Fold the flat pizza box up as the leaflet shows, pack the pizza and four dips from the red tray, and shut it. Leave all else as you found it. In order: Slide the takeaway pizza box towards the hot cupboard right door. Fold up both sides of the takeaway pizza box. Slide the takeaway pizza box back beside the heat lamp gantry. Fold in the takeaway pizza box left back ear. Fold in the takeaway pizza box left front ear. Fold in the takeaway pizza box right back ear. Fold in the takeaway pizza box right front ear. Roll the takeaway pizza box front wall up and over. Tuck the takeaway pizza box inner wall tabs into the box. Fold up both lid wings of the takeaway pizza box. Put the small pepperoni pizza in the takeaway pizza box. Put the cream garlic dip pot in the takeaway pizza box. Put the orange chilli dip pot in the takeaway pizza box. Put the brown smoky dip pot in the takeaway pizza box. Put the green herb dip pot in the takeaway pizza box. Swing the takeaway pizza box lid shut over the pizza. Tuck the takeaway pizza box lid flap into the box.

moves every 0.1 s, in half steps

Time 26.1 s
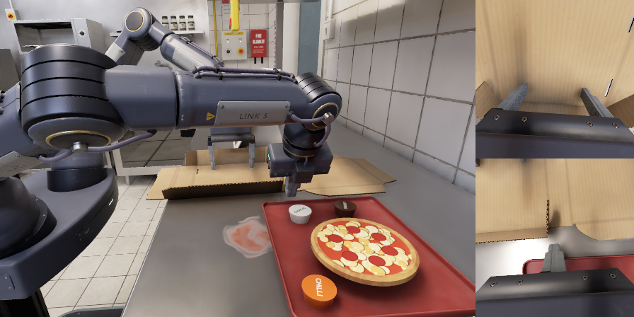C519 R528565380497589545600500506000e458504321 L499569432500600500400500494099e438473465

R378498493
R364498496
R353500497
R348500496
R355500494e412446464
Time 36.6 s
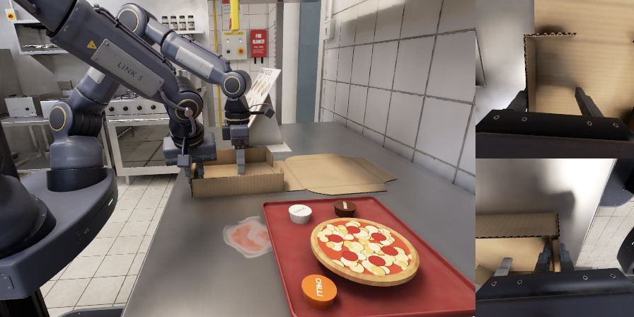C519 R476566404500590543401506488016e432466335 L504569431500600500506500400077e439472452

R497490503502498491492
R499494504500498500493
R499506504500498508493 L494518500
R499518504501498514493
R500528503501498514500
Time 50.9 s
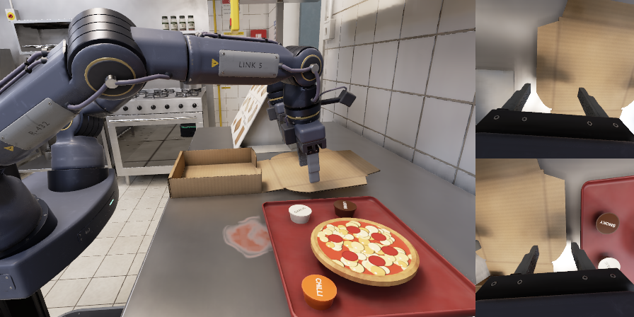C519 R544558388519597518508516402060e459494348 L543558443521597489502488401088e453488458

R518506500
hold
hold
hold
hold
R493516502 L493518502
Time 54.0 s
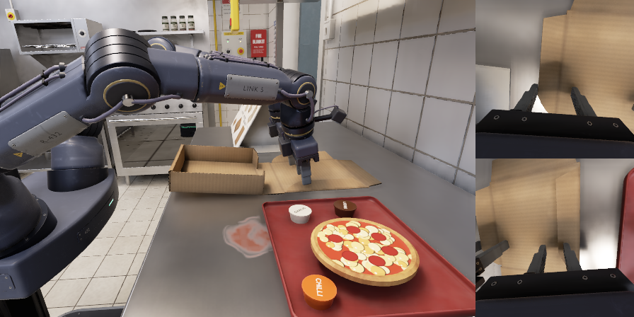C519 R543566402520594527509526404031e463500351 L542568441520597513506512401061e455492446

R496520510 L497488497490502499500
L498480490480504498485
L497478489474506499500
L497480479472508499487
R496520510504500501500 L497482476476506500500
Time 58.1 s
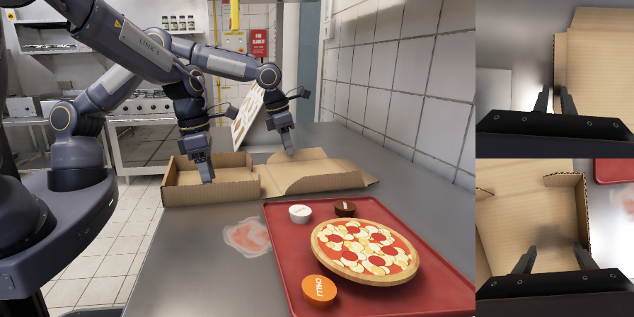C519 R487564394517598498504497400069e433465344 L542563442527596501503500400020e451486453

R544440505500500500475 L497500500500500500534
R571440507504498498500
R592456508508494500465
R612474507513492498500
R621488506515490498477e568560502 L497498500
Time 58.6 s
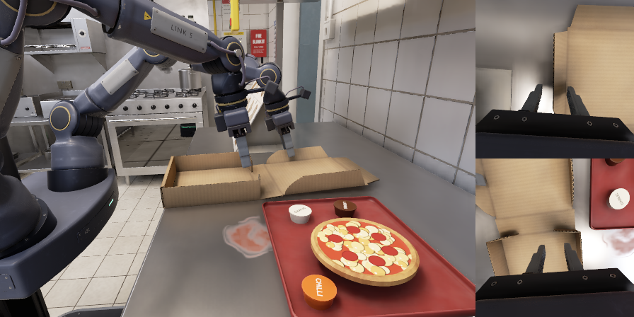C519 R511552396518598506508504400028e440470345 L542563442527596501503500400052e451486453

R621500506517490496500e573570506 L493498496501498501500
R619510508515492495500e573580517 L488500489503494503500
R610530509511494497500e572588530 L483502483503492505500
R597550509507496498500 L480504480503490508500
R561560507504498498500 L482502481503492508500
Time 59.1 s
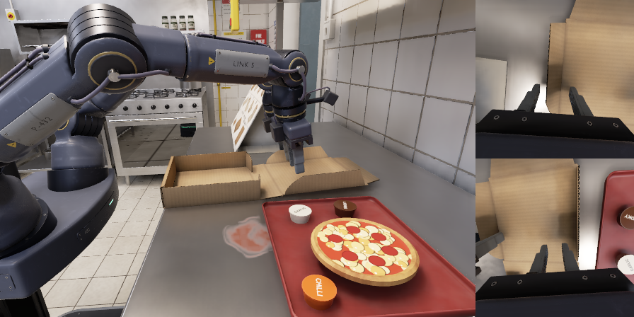C519 R540560398518597517514515402026e459492350 L539564438522597504510502400054e451486449

R527558503 L484502485503494505500
R507534501
R499510501
hold
hold
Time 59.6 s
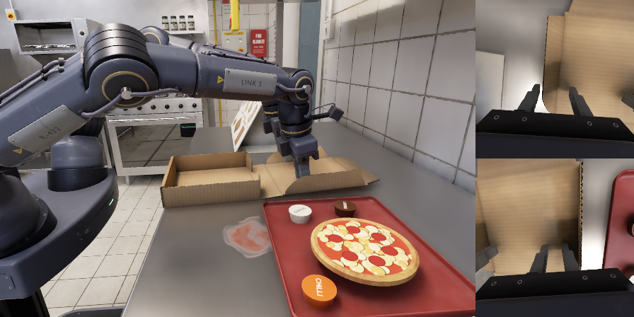C519 R542566398518597517514515402026e462498352 L538564437521598506511504401054e451486447

R497508500
R497516500 L497498497
R497520500 L498498490497500500500
R497516500 L499498486494502500486
R497516500 L499496486487502499500
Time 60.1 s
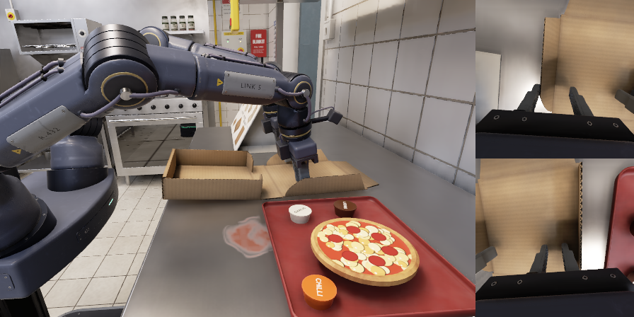C519 R542568398519597517514515402026e462498352 L538564435520598503511501401055e451486447

L499494486481504497475
R499516501 L501494484481504497500
R499516501501500501500 L499494483484504499500
L500498476483504498500
L501502474482504500500
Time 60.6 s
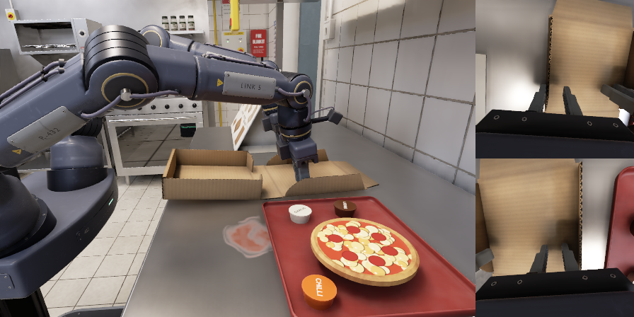C519 R542568398519597517514515402026e462498352 L538563431523597487508485401031e450485453

L501508474480504498500
L500514476480504498500
L499520480486504498500
L499524483492502500500
L499530486
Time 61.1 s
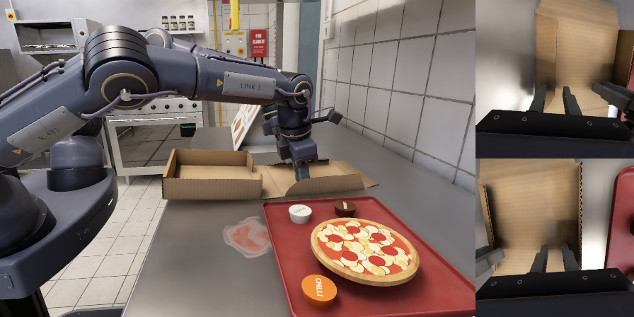C519 R542568398519597517514515402026e462498352 L538565426523594475505473404029e451487457

L500532492
L498524496
L499514499
L499502501
L497490506
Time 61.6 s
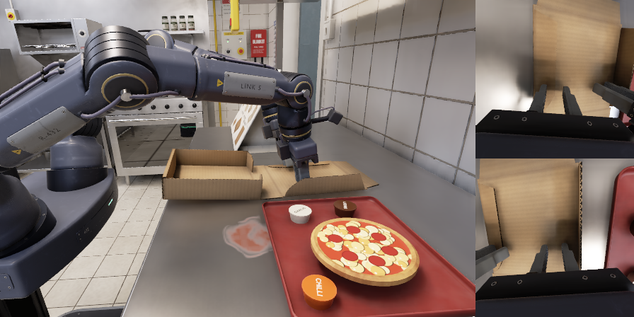C519 R542568398519597517514515402026e462498352 L538566426523594475505473404029e452488457

L498480514506500500500
L497478521513498501500
L497484524517496502500
R497510500 L497492524520496502500
R497482500 L497498524517496502500
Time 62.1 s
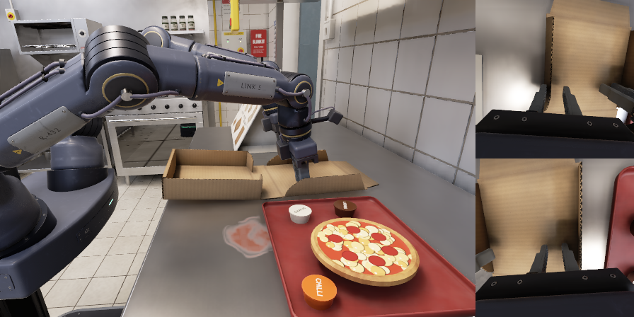C519 R542568398519597517514515402026e462498352 L538563432522597488507486401029e451485454

R493450499500500500507 L497500524513496501497
R471426493499502499500 L495498514510498498500
R444426485493502499518 L496498507508498497493
R418446475490502499500 L497500503510498495500
R401466470487502499515 L499504504511498494500
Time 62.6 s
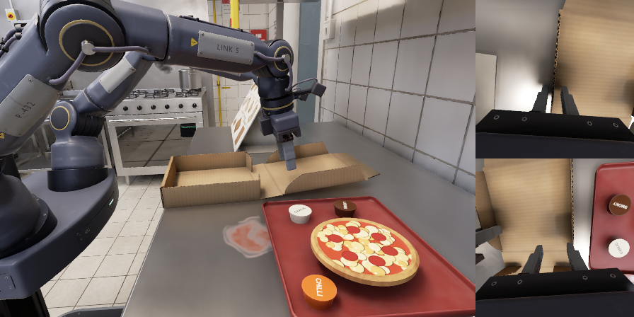C519 R529553394520597512512509401051e453484348 L538563435524597497509495401022e450484451

R389482468487502502500e434432460 L500500503511498494500
R388494469489502503511 L500500503510498495500
R389500468489502503500
R392502471489502503503 L497500500501500499497
R398522476492502503500
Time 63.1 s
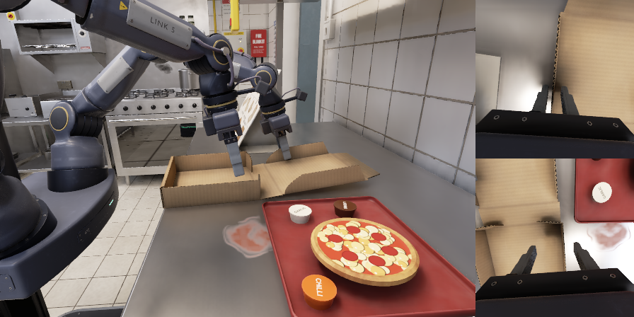C519 R500552386519598501511499401069e434467338 L538564435527596503510500401021e449483448

R413546484495500503500
R430560488
R447556493499500501500
R470534497
R486512501
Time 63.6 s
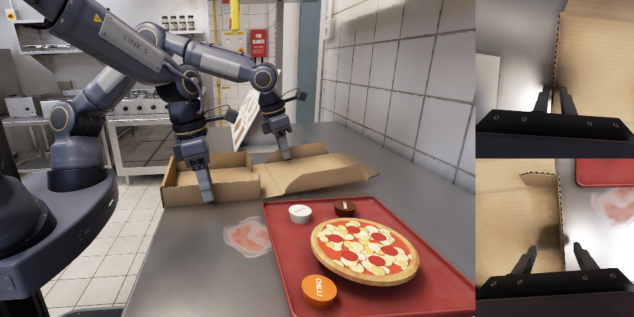C519 R486564383518598499510498401069e429464337 L538564435527596503510500401019e449483448

hold
hold
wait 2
R499514501 L496496502500500500497
R499526501
R497528500 L496496502
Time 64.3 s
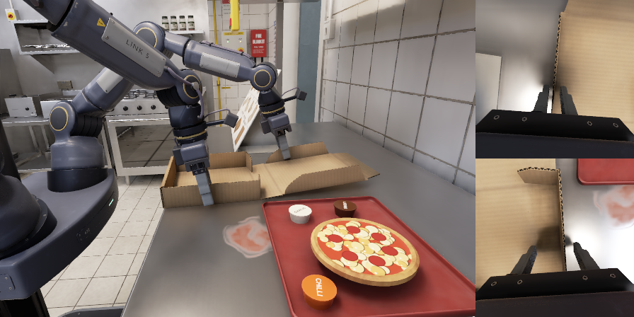C519 R486567383517599499511497401069e431465338 L538563435527596503510500401019e449483448

R497518500
R497510500 L497498500501498499497
hold
L500500500500500500497
hold
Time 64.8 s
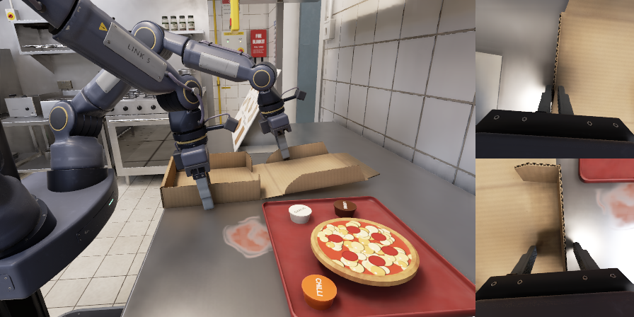C519 R486569384517598501511499401068e431465338 L538563435527596503511500401010e448483448

L499498501500500500497
hold
L497498500500500500497
hold
hold
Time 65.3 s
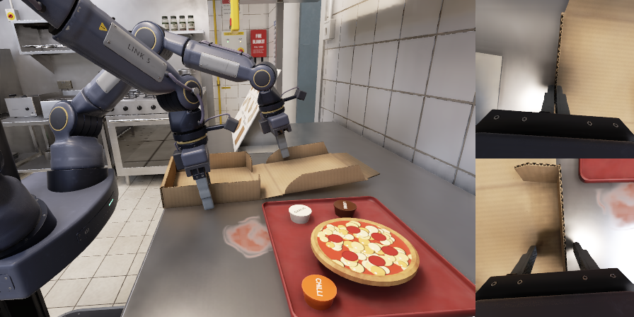C519 R486569384517598501511499401068e431465338 L538563435527596503511500401002e448483448

L497496500499500499500
L493484499500500494500
L486468498502500489506
L473448497503500481500
L457436497502500477500
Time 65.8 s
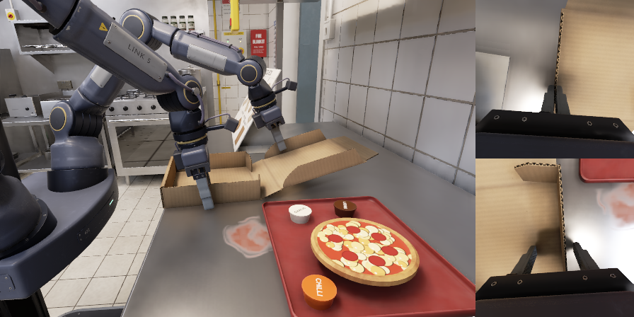C519 R486569384517598501511499401068e431465338 L534556435538592505511501401003e442475448

L440432492500500473506
L429436490503500470500
L420450490504500469500e394436480
L413462489502500467500
L414478488501502472500
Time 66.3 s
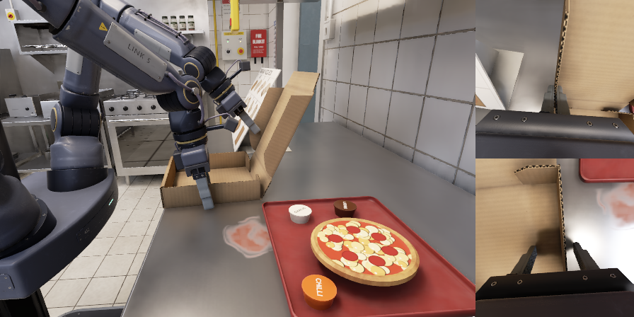C519 R486569384517598501511499401068e431465338 L515543433564577507511500401003e415457445

L424492489502500477500
L439500491502500483500
L459504492501500490500
L480502495
L491500498500502500500
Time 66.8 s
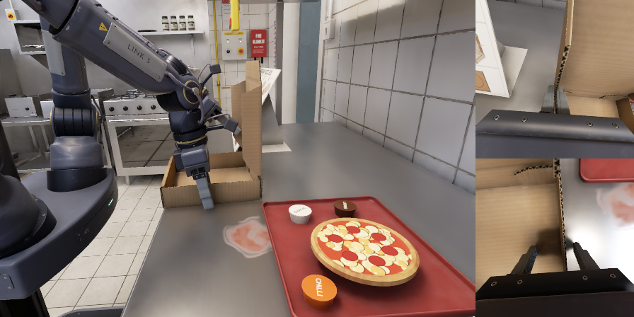C519 R486569384517598501511499401068e432465338 L504543432572569508512500401003e400455432

L497500497
hold
R499510501 L499500499
R502510510497502500500 L505498507500502500500
R507510519497504500500 L515498516500504500500
R510510533496508499500 L523498526500506500500
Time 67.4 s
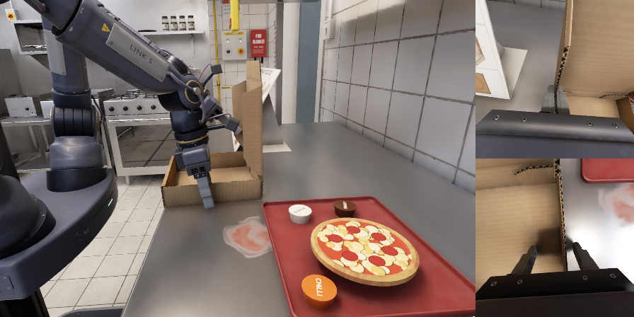C519 R487569385517599501510499400068e433466339 L506543433572569507510500400003e402455434

R509510538496510499500e526512528 L524498530499510501500
R506510532e523512523 L525496525499508501500
R504510522499504499500 L528494517499504504500
R499510510497504500500 L533494508499502507500
R497510503497502500500 L541494505499502510500
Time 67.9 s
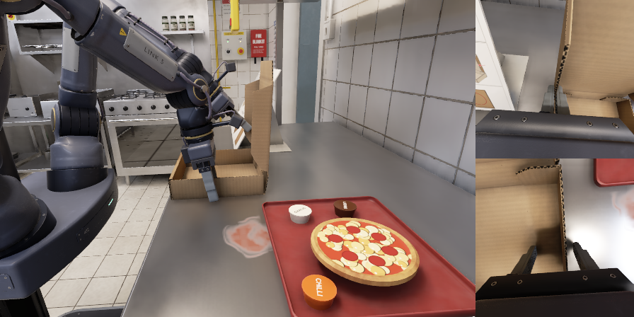C519 R489569392518598499504499400068e436467343 L514543439569572503505500400003e410455448

L557498503500500518500
R496504499 L570506503500500524500
R496478499 L571518505499500526500
R497446497 L565526502498500523500
R502420489498496496500 L552532501500500521500
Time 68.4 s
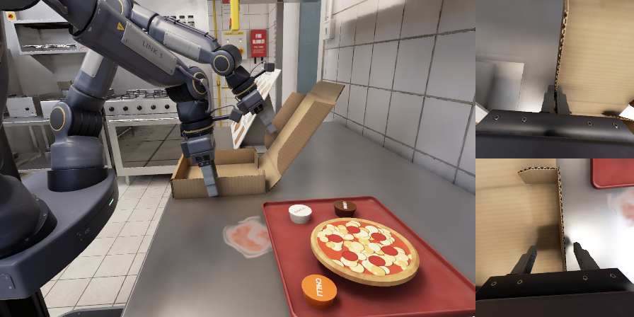C519 R489564392517598499504498400069e433466342 L531546440551586502504500400003e430465456

R508416473498490493497 L543534500500500518523
R521436438498478485500 L528528501499500513500
R532462408497468479500 L516520501499500507500
R537478393497466476500 L504510498
R541480392497468473497 L499500499
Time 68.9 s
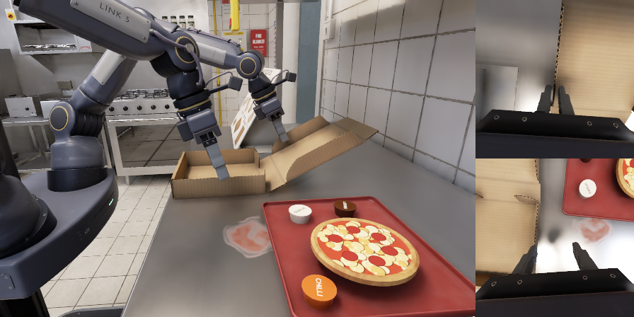C519 R495549374532595502524494403066e420461330 L538553440541591501504500400020e441474455

R545484396497474473500 L492474500
R547488397497480473497 L482450502500500500505
R548492398496482475500 L462444504
R547494402493480475497 L439458505499500501511
R539498420483470471500 L415488508497500503500
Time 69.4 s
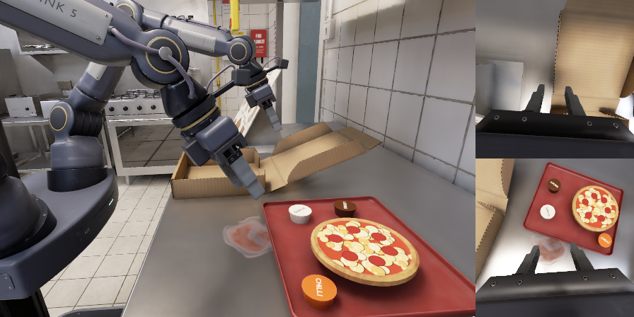C519 R509547347552585508542483411057e412461320 L531543440541591501504499400042e433467457

R529502440470460468497 L399520511496502504509
R522504455461454465500 L392530513495502506500
R520504459457450464497 L388526518496502507503
R518506462457448464500 L386512522496502510500
R518506462456448466497 L385500526495500512504
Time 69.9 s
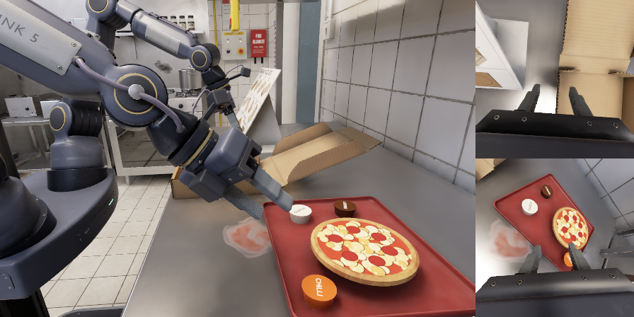C519 R516548333573568509561442447051e410463315 L502548444536593497502496400054e414457466

R519504464457450467500 L385492529495500512500
R518504465458450465497 L383488529495502512503
R516506464457450464500e515524471 L383488529494502513500
R517506467460452467497 L384488528494502513504
R520516480470466476500 L385490529495500514500
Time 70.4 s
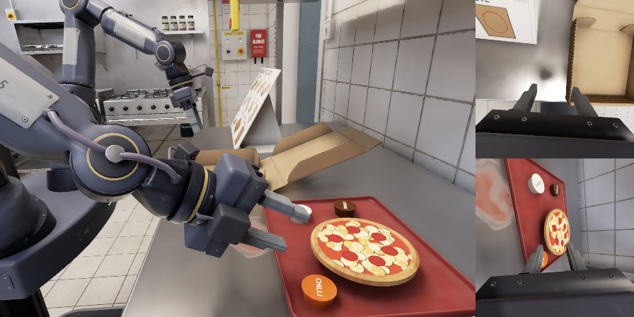C519 R521550324584549524550413503042e413469307 L471546451526596491502491400065e389454479

R521528492484482485497 L385488529496500513503
R514520499493492493500 L386488532495502512500
R503504500499498499497 L390488530495502512500
L402490525495502512500
R499498501 L430492518498500509500
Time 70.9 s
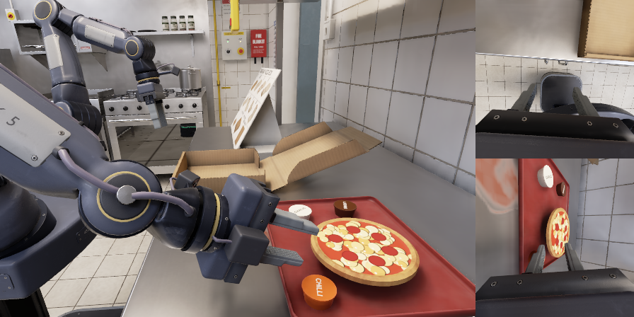C519 R524554323585546528543411514036e418473304 L442543458517598487502486401068e362461489

L464496511
L486498504500500503503
hold
hold
L499498501
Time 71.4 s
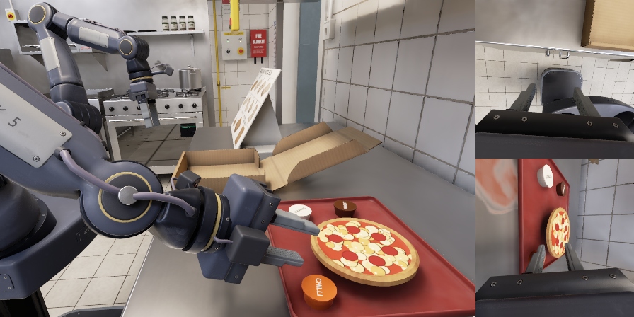C519 R524554323585546527544411514036e418473304 L438543459515598487502486401071e358463490

hold
hold
R500498508501510499500
R505504518500518500500
R517516520499514501500
R531526514
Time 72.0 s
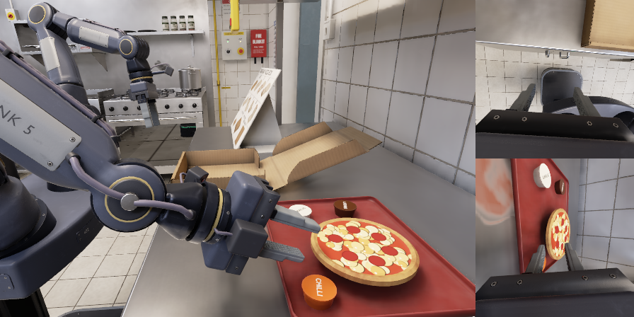C519 R526556326587546520545411510036e421473308 L438543459515598487502486401071e358463490

R534528507
R533522505
R526514507
R519508506500502497497
R511502502
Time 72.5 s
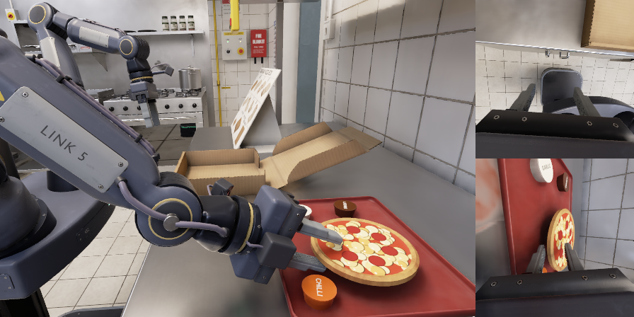C519 R534562327587545519544411510036e430478309 L438543459515598487502486401071e358463490

R503496503501500496500
R497490500502500491500
R496488499502500489497
R497486500502500486500
R497484500502500486497
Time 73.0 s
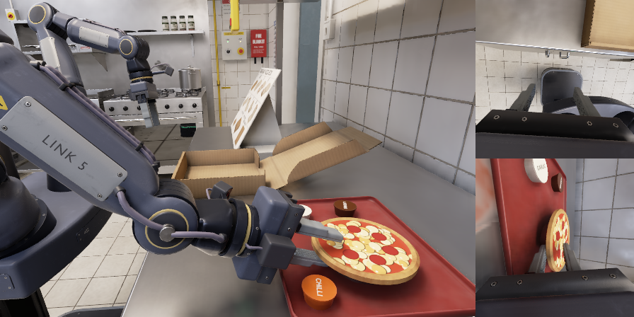C519 R535560328590538520537407508030e431478309 L438543459515598487502486401071e358463490

R497482500502500486500
R499484499504500487497
R499488499504500487500
R499488501504500490497
hold
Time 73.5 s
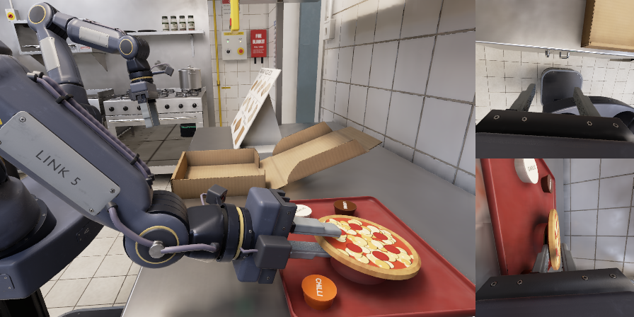C519 R535556327594527521526404506021e431479308 L438543459515598487502486401071e358463490

R499496501500500497497
hold
R499498501500500500497
hold
R499498501500500500497
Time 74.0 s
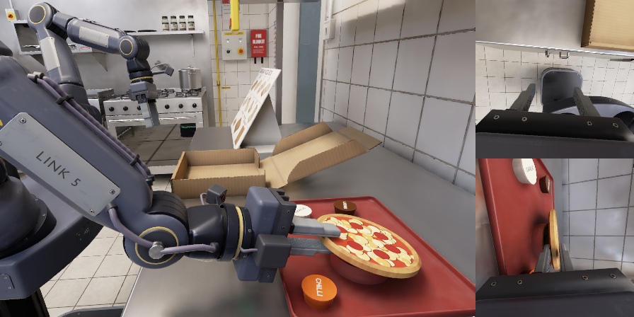C519 R535556328594526521525403505016e431479308 L438543459515598487502486401071e358463490

R497498500
R497498500500500500497
hold
R497498500500500500497
hold
R497498500500500500497
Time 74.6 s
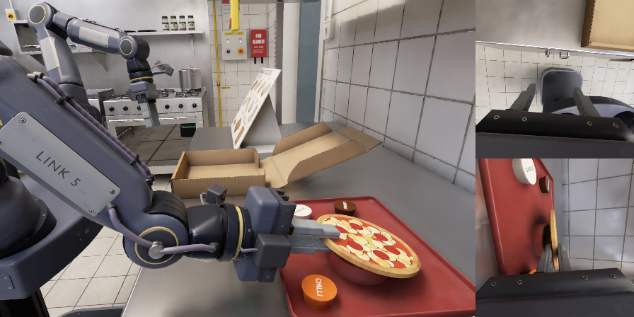C519 R535556328594526521525403505010e431479308 L438543459515598487502486401071e358463490

R497494500
R493476499
R490456499
R492464500
R494484500
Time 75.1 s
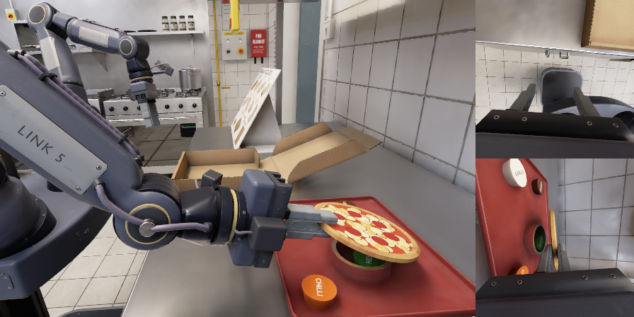C519 R533550327594526521526403505010e427476309 L438543459515598487502486401071e358463490

hold
hold
R493480499
R485464502499498501500
R471458520499494501500
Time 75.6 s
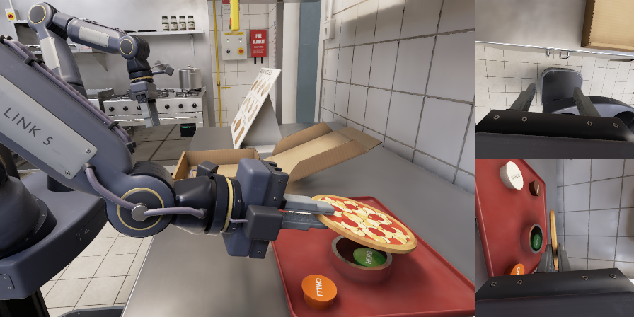C519 R531546328594527522527404506010e424473309 L438543459515598487502486401071e358463490

R460464542500490503500
R452474562499486504500
R450484571497484503500
R448488577499482501500
R448488577500482503500
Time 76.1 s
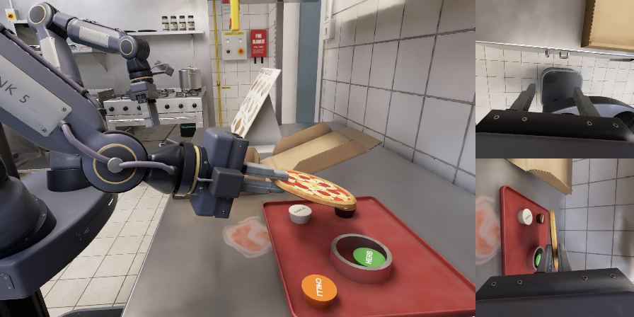C519 R518541345589531534529405511010e415466313 L438543459514598487502486401071e358463490

R446488578499480504500
R446490578497480503500
R448492577499482501500
R449494578499482504500
R452498583497482506500
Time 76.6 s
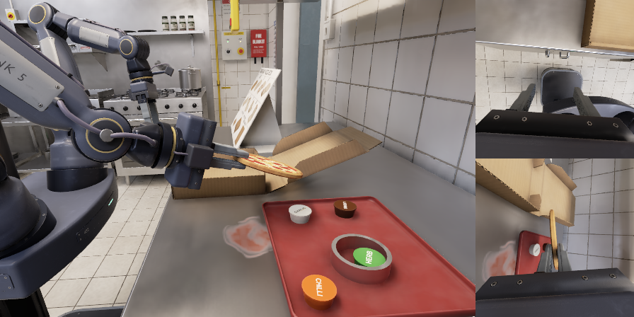C519 R505539366580535548530406518010e408461317 L438543459515598487502486401071e358463490

R458500586496482504500
R461504586496482504500
R461504586496482504500
R459504584496482504500
R459504584496482504500
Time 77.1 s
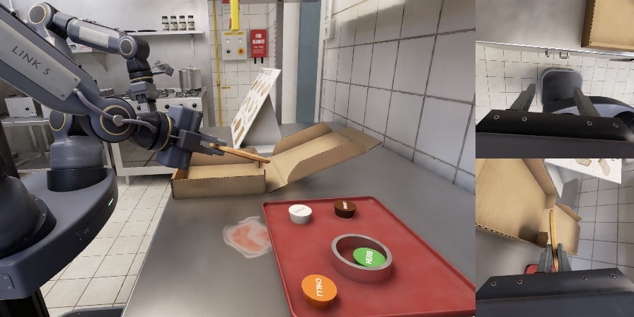C519 R494540389570541559531409527010e410460321 L438543459515598487502486401071e358463490

R461504586496482504500
R461506583497482506500
R467516570497486506500
R479524551495490506500
R493534529492494506500
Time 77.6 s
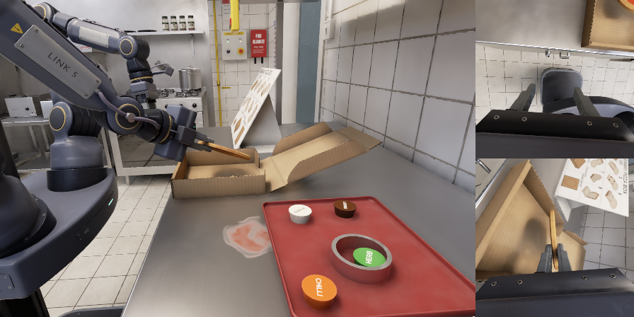C519 R486545407559548565532412535010e416460328 L438543460515598487502486401071e358463490

R504540514492498506500
R505538507495500506500
R503528505496500504519
hold
R499502499
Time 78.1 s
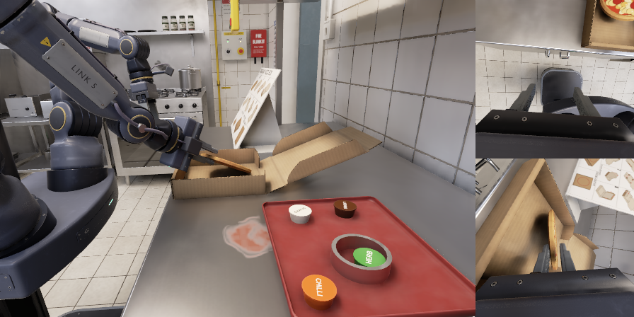C519 R488552409557553563536415539025e423461332 L438543460515598487502486401071e358463490

hold
R499500499499500501526
R497506500493500507500
R497510500487500512535
R499512499484500515500
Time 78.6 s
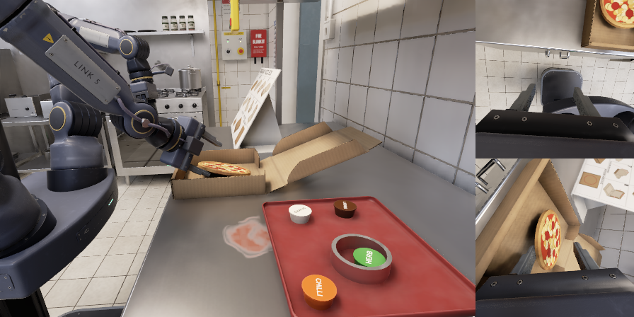C519 R488554409553561559541421545076e423461334 L438543459515598487502486401071e358463490

R499510501484500515526
R501510501484500515500
R501510501485500514500
R500510503488500511500
R499508501491500508500
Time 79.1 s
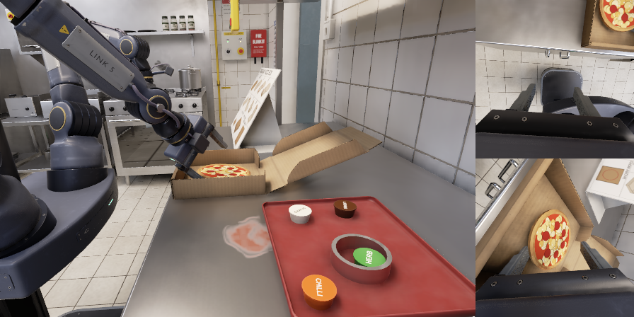C519 R488558410545574550550433555095e423460338 L438543459515598487502486401071e358463490

R496508496492500506500
R492510491493500505500
R488508489496500504500
R485506487495500506500
R488502487492500506500
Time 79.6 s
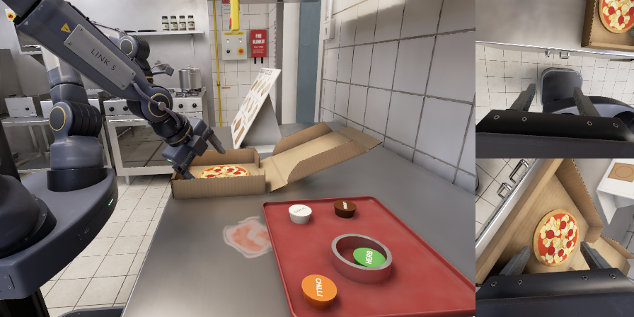C519 R486560407541579545553439558095e423460339 L438543459515598487502486401071e358463490

R491500492491500508500
R496498496
hold
hold
R497472500500500500497e481492497
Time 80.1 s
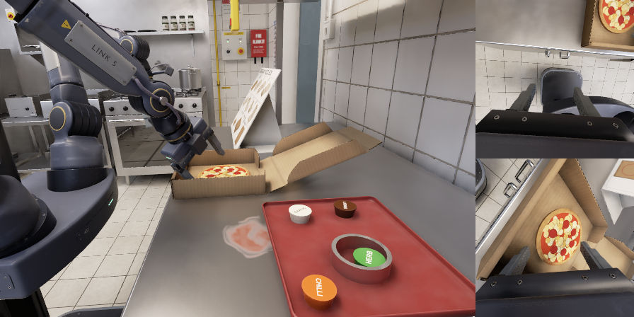C519 R485560406539582542555443560095e422459340 L438543460515598487502486401071e358463490

R500446497499500501500e468488488
R513436485495498503500e472492480
R531446466488496505500
R556462443479492508497
R572482425474490511500
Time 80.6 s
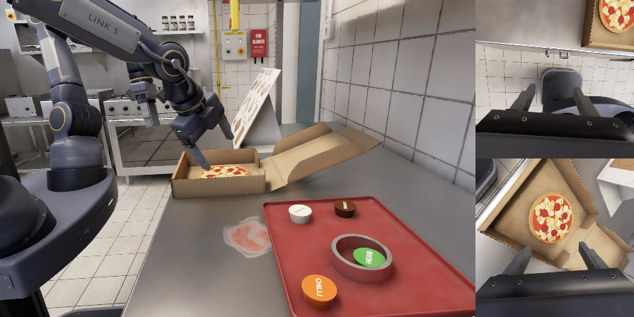C519 R494546398533588534555453569089e418458336 L438543460515598487502486401071e358463490

R580496416471490512497
R580504416470490513500
R579514418470490513497
R580522416470490513500
R579526415471490512497
